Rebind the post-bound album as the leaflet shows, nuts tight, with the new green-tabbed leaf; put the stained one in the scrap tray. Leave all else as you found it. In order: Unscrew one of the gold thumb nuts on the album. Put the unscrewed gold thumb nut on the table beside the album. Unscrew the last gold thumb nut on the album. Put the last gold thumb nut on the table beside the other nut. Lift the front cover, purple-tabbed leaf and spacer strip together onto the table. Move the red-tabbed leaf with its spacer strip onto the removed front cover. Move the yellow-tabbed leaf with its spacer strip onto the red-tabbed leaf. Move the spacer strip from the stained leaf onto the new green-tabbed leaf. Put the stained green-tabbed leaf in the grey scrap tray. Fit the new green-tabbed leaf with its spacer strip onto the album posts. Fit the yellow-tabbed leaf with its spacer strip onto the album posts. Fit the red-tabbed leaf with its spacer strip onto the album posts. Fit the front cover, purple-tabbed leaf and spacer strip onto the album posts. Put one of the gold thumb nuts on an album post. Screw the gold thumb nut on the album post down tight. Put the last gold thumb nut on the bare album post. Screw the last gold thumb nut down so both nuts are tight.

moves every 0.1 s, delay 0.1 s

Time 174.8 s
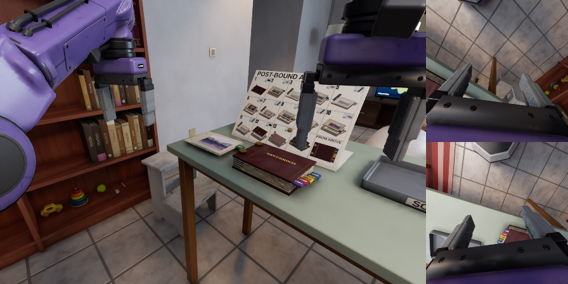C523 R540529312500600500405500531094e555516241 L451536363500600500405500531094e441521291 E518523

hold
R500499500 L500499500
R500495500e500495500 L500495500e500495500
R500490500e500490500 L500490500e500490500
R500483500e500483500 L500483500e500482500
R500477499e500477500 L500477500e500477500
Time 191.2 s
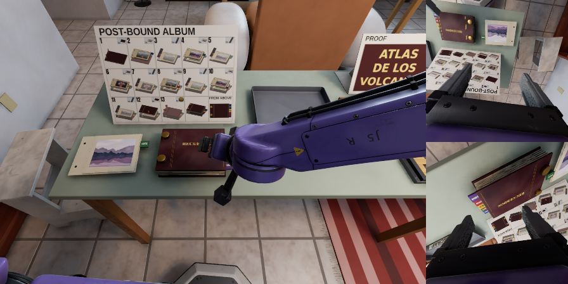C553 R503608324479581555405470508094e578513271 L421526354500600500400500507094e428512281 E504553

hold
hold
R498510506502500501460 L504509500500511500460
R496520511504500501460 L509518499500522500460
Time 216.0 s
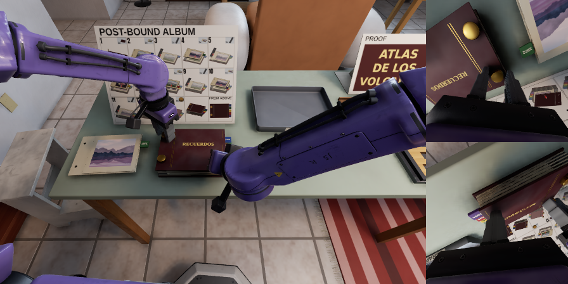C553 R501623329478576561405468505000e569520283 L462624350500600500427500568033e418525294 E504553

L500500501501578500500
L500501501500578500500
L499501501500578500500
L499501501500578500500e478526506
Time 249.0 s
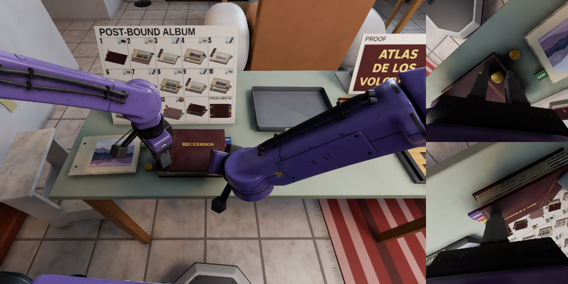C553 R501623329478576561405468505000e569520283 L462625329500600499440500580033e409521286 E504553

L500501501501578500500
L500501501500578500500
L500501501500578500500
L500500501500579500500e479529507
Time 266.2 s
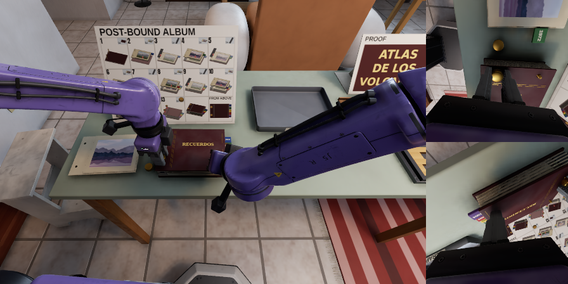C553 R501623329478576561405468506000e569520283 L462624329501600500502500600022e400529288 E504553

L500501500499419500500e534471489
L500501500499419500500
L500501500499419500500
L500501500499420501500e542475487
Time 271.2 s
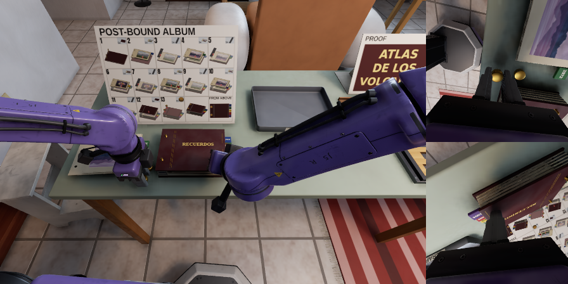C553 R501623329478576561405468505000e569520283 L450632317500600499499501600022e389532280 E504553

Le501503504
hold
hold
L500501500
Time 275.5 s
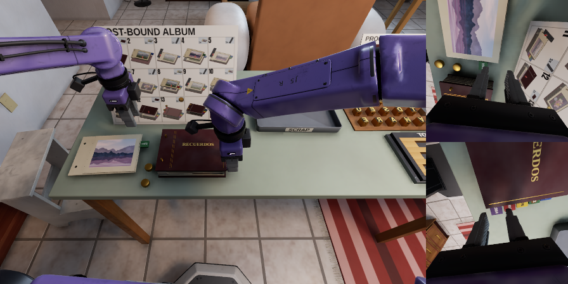C553 R511624326512599500500500600035e568528290 L438614357500600500499500600033e396534289 E504553

R500509500
hold
hold
hold
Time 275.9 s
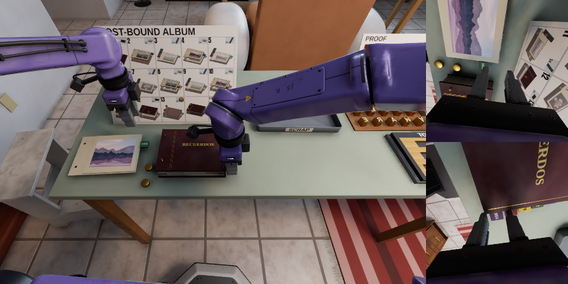C553 R511628326511599500500500600035e568530291 L438614357500600500499500600033e396534289 E504553

R500500500500500500478
hold
hold
hold
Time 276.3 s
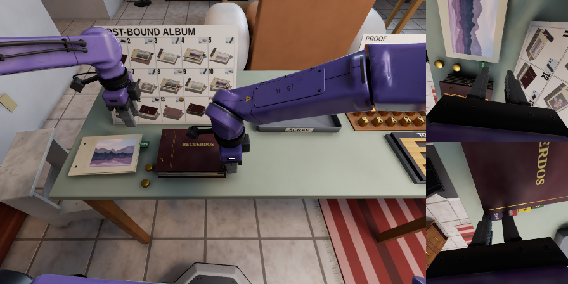C553 R511628326511599500500500600023e568530291 L438614357500600500499500600033e396534289 E504553

R500498500
R500491500
R500483500
R500475500
R500473500
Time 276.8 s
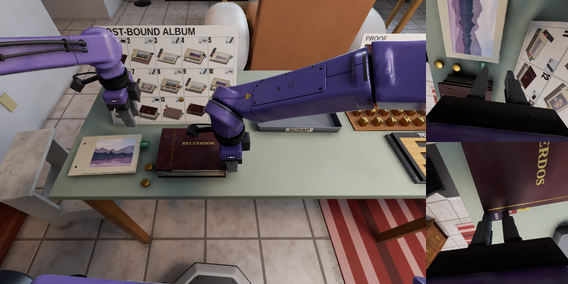C553 R511626326512599500500500600023e568529291 L438614357500600500499500600033e396534289 E504553

R500478499
hold
hold
hold
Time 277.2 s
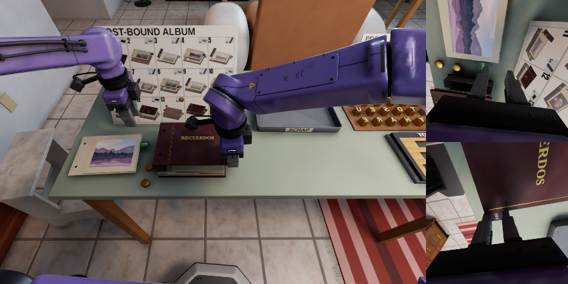C553 R511620326511599500500500600023e569526289 L438614357500600500499500600033e396534289 E504553

hold
hold
R510499500
R521499500
R531499500
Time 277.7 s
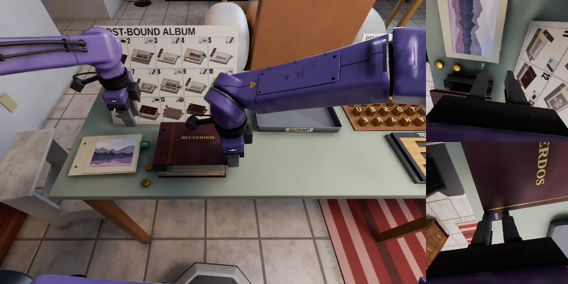C553 R512619326512599500500500600023e570526288 L439614357500600500499500600033e396534289 E504553

R535500500
R536500500e525496488
R536500500
R536499500
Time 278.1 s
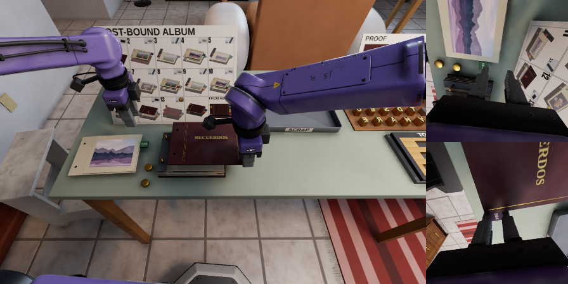C553 R522620326511599500500500600023e577525286 L438614357500600500499500600033e396534289 E504553

R536499500
R536499500
R536500500
R536500499
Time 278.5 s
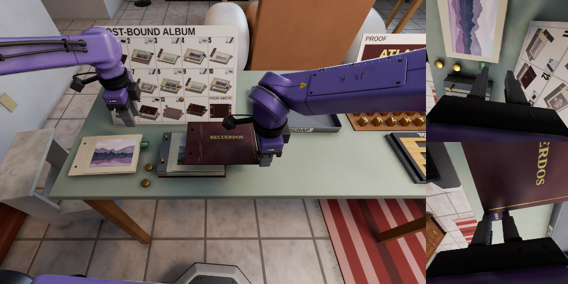C553 R533620326511599500500500600023e584525282 L438614357500600500499500600033e396534289 E504553

R536499500
R536499500
R536499500
R536500500
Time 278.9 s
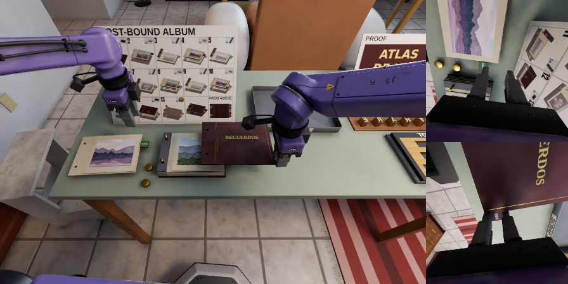C553 R544620326511599500500500600023e592525277 L438614357500600500499500600033e396534289 E504553

R536500499
R536499500e519501482
R536499500
R536500500
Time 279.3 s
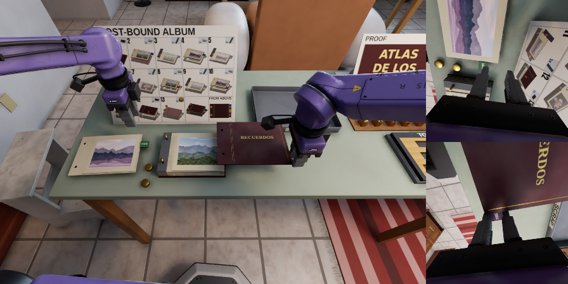C553 R555620326511599500500500600023e599526272 L438614357500600500499500600033e396534289 E504553

R536501500
R535504500
R533508500
R527516500
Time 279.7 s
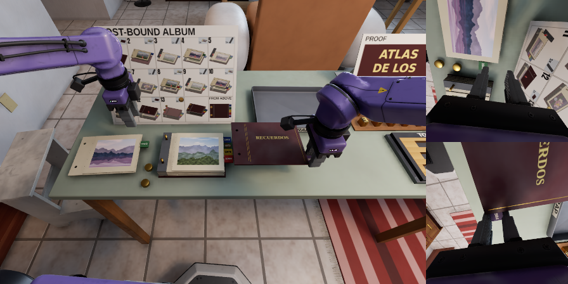C553 R566620326511599500500500600023e604527267 L438614357500600500499500600033e396534289 E504553

R521523500
R512529500
R506532500
R502531500
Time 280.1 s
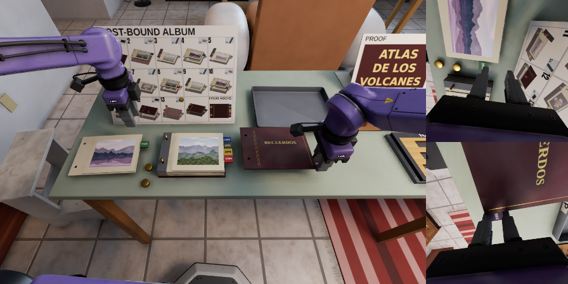C553 R572627326512599500500500600023e607530266 L438614357500600500499500600033e396534289 E504553

R500527500501500501500
R500520500
R500512499
R500506499
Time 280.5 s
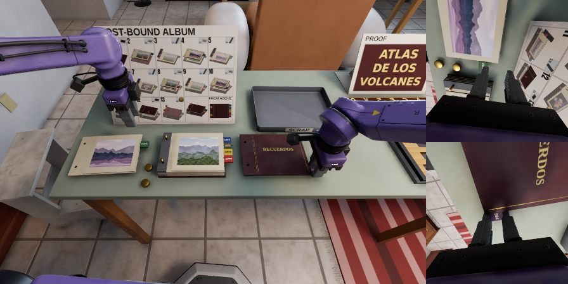C553 R572636326511599500500500600023e608533270 L438614357500600500499500600033e396534289 E504553

hold
hold
hold
R499501500500500500514
R499501500500500500512
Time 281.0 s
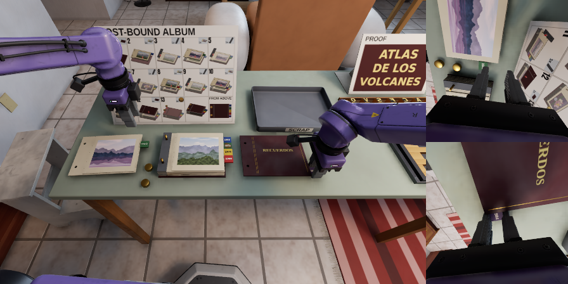C553 R572636326511599500500500600023e608534271 L438614357500600500499500600033e396534289 E504553

hold
hold
R500494500
R500481500 L500500500
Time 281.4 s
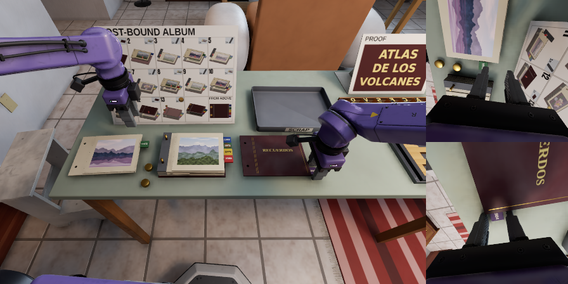C553 R572636326512599500500500600035e608534271 L438614357500600500499500600033e396534289 E504553

R499465500
R497450500
R485450501
R465460503e480481501
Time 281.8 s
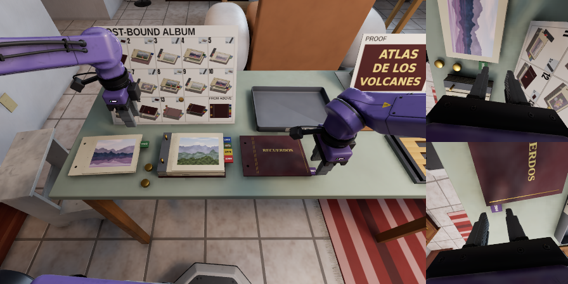C553 R572626326511599501500499600035e608531267 L438614357500600500499500600033e396534289 E504553

R445476506e468484519
R430488508e459487532
R423495508e455492538
R420499508e452496539
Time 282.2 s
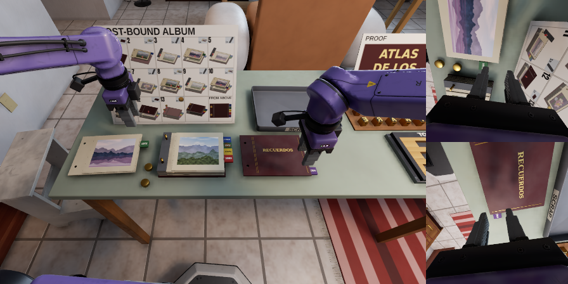C553 R557618328512599500500500600035e601526269 L438614357500600500499500600033e396534289 E504553

R420500508e449499537
R419501508e446502535
R419501508e445505532
R420502508e444508529
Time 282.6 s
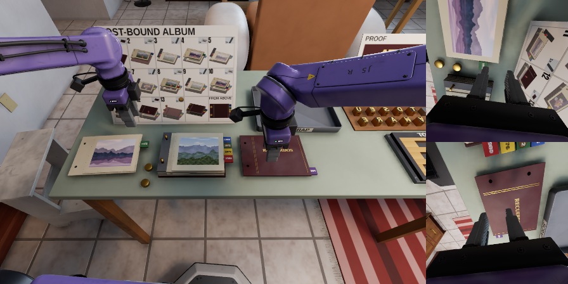C553 R533618330512599500500500600035e586525281 L438614357500600500499500600033e396534289 E504553

R430507506e449511525
R446515505e459513521
R465518503
R481515502
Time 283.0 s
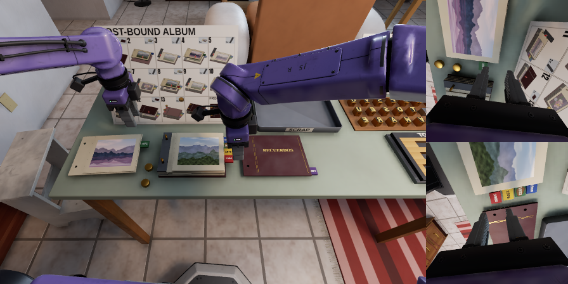C553 R513620332512599500500500600035e570527289 L439614357500600500499500600033e396534289 E504553

hold
hold
hold
hold
hold
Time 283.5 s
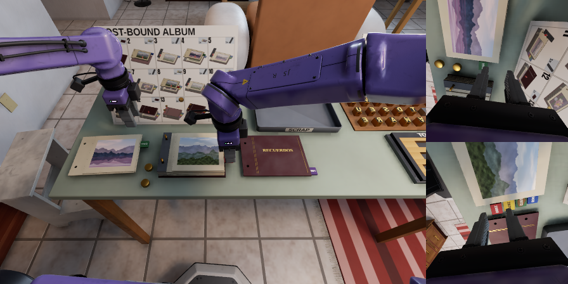C553 R510623333512599500500500600035e566530292 L439614357500600500499500600033e396534289 E504553

R500507500
R500514500
R500519500
R500519500
R500514500
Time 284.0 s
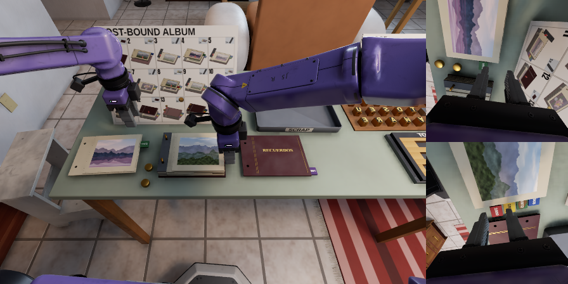C553 R510626333511599500500500600035e565531293 L438614357500600500499500600033e396534289 E504553

R500509500
hold
hold
hold
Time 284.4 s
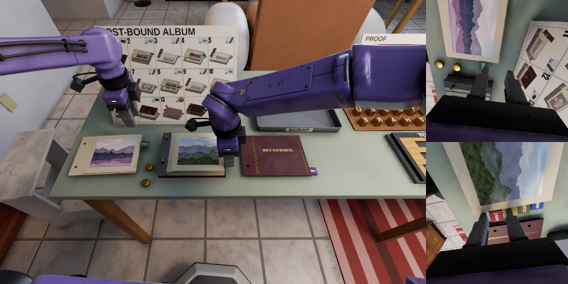C553 R510630333511599500500500600035e565533294 L439614357500600500499500600033e396534289 E504553

R500500500500500501478
hold
hold
R500500500500500500500
